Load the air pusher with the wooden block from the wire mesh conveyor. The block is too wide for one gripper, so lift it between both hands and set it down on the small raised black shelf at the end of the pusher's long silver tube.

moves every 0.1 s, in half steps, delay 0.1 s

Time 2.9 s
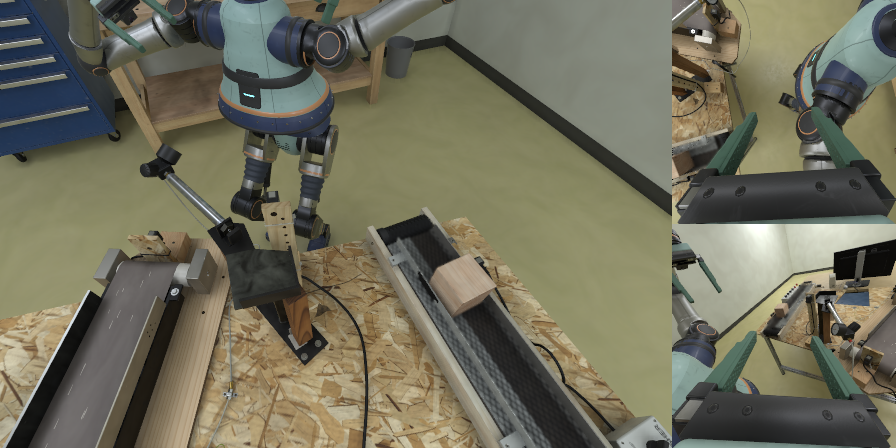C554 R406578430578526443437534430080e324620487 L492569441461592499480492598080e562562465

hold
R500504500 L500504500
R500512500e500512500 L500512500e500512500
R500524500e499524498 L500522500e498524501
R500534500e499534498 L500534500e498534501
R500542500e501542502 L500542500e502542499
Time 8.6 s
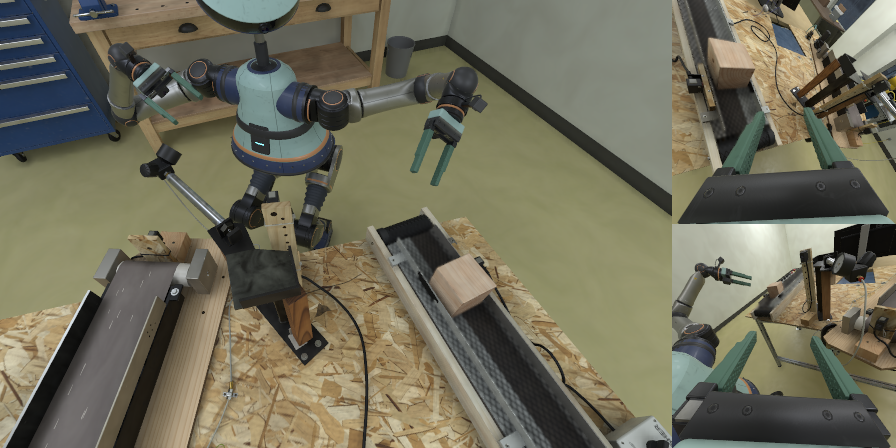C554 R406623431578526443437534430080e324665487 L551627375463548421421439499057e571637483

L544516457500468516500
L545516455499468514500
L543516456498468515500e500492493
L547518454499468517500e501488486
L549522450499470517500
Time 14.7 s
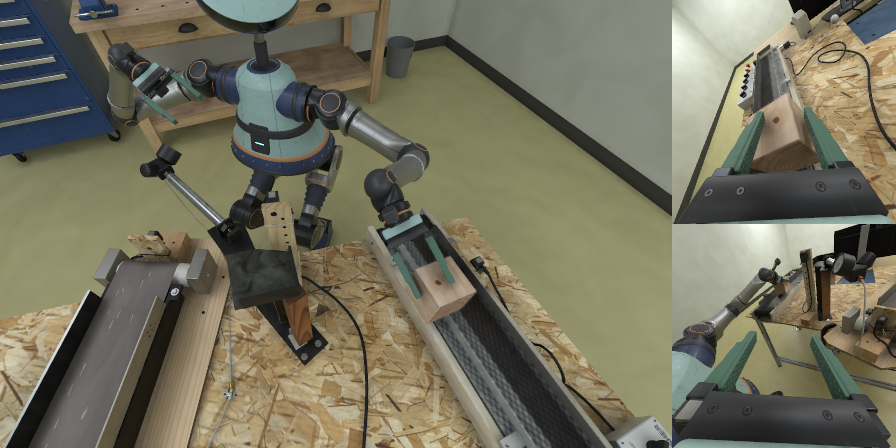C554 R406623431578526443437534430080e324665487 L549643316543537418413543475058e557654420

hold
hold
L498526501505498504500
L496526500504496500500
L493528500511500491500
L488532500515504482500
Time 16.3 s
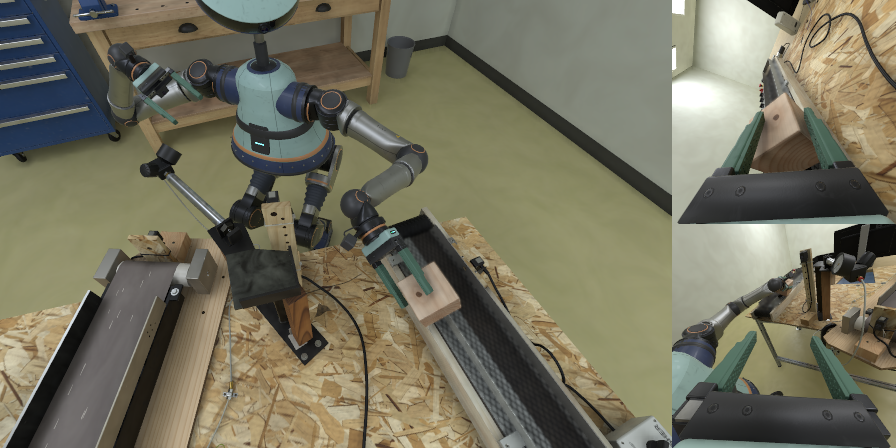C554 R406623431578526443437534430080e324665487 L541651314550525417448585494058e555650418

L507530500509500483500e502466499
L507530500509500483500e498464501
L507526500508498486500e497468499
L510522501506498490500e497472499
L509518499505498492500e497478499
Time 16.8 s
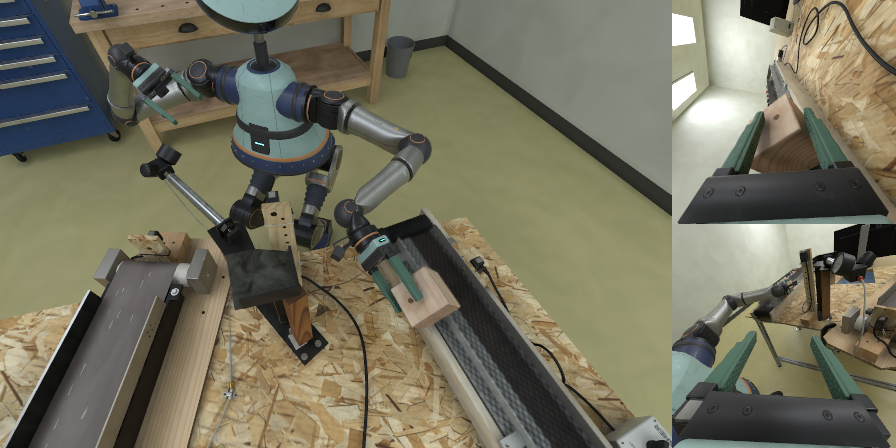C554 R406623431578526443437534430080e324665487 L539654313551520416463593499058e555642417

L504518500506500494500e492480495
L503514498
L503508498
L502504499501500502500
L502500499
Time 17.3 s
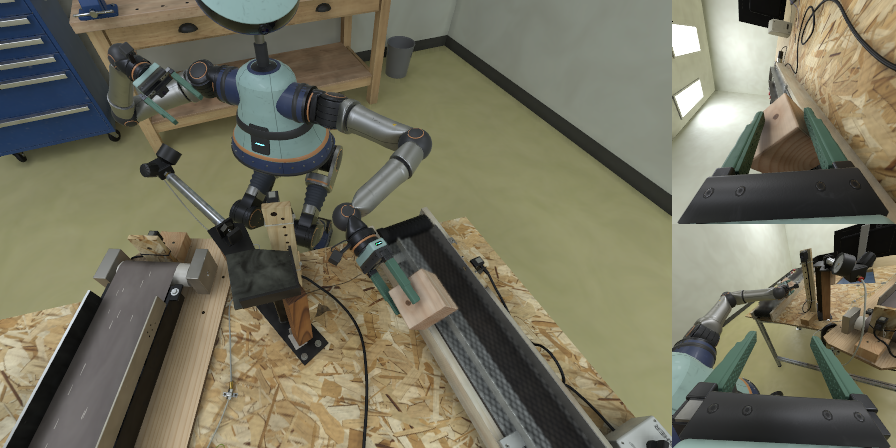C554 R406623431578526443437534430080e324665487 L538656312551518416468595501057e554638417

hold
hold
L507504489504500491504e495492496
L512508477508502482509e486482488
L511510475508504479500e487482489
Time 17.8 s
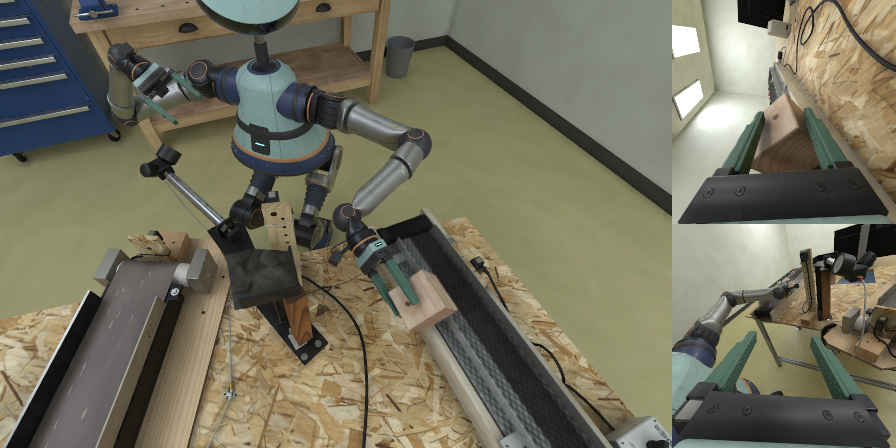C554 R406623431578526443437534430080e324665487 L538656311551518416470595502059e553637416

L508510479509504480505e488486491
L504508484509504480500e488488491
L498508485508504479506e484488489
L494508485510504478500e483490487
L489508486510504478500e482494485
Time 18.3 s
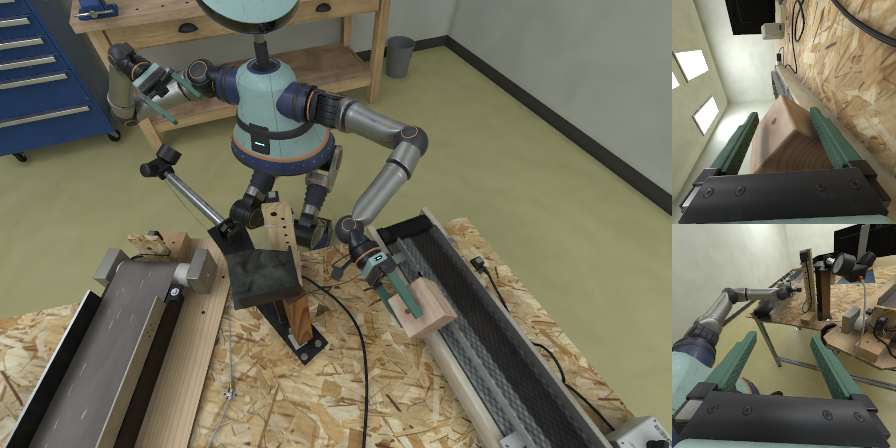C554 R406623431578526443437533430080e324665487 L540658305551515416489599511078e549633413

L488510488508502482500e480492486
L488512491507502484500e480492486
L489512493506502487500
L491516496505502488500
L491518496505502488500
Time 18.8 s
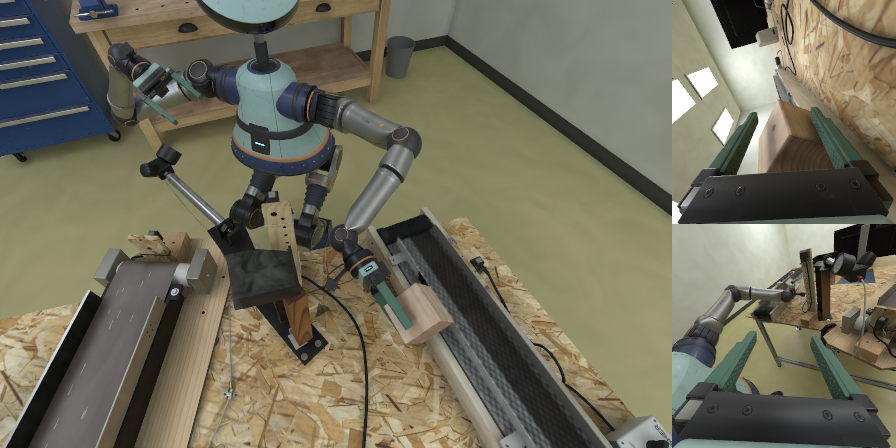C554 R406623431578526443437534430080e324665487 L536662302552513415508598519078e543632408

L491518496504502491500
L491516496503502493500
L493516497502500496500e486496492
L495516499e486494492
L495514499e489498493
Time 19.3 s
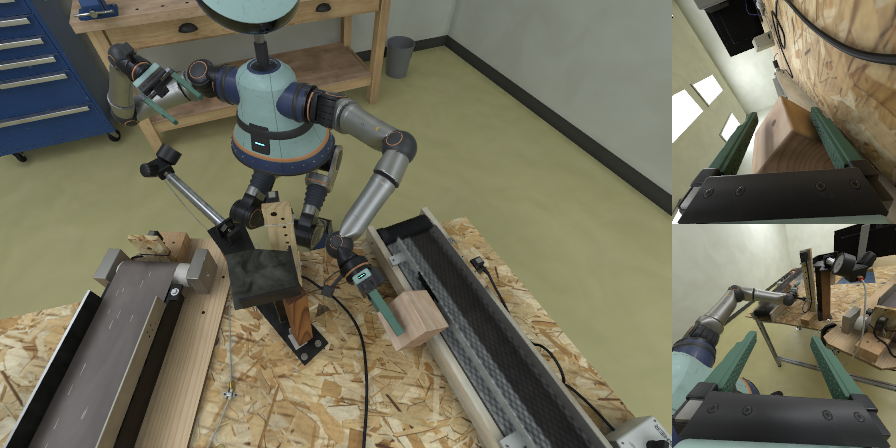C554 R406623430578526443437533430080e324665487 L534666301552512415514596522078e540632406

L498514501498500501500e492500495
L497514499499502503500e495502496
L497512499498502504500e495502496
L497512499e492500495
L497510499498500504500e492500495
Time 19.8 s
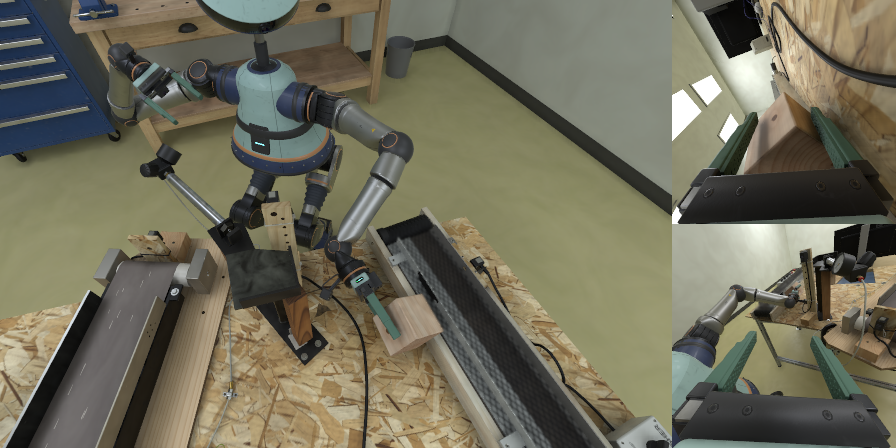C554 R406623430578526443437534430080e324665487 L533671301551512415512597521078e538632404

L497510499e493498497
L496510500498500504500e493498497
L496508500498500504500e493500497
L497506499498500504500
L499506498499500503500
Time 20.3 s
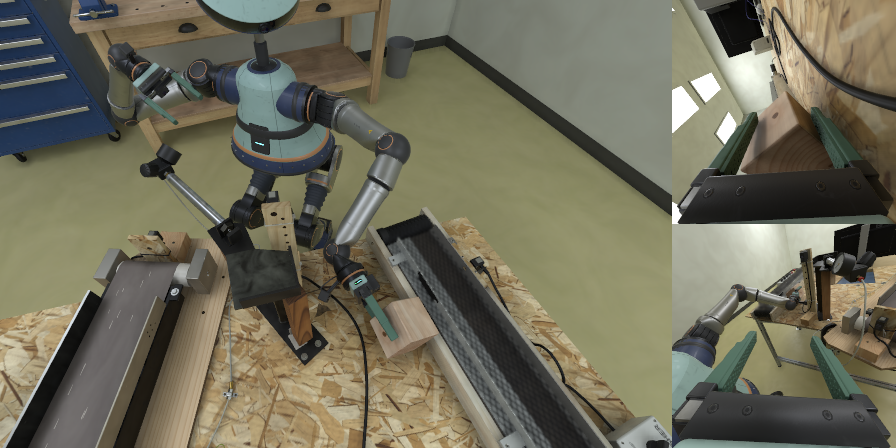C554 R406623431578526443437533430080e324665487 L532673301550512414509598518078e536632403

L500504500499500503500
hold
hold
L497502499495500512500
L492502498490500522500e500498500
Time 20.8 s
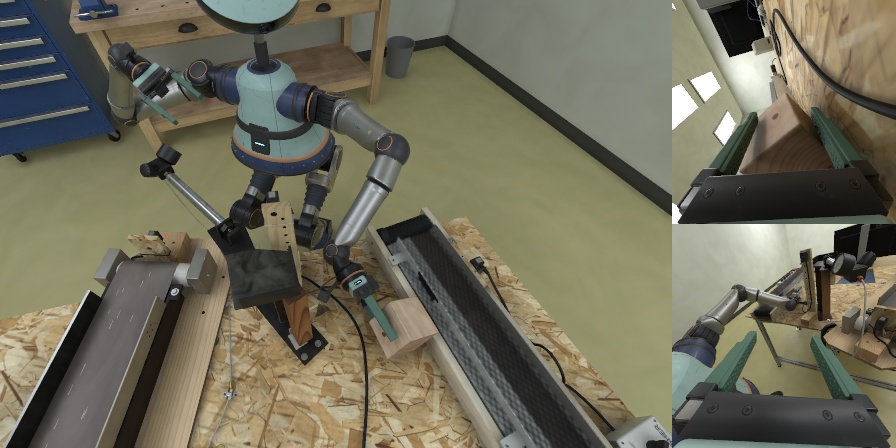C554 R406623431578526443437534430080e324665487 L532674300550512414506598517078e537632404

L489502497489500528500
L488500495489500528497
L488498495488500530500e501498502
L486494497484500533497
L486490497485498534500
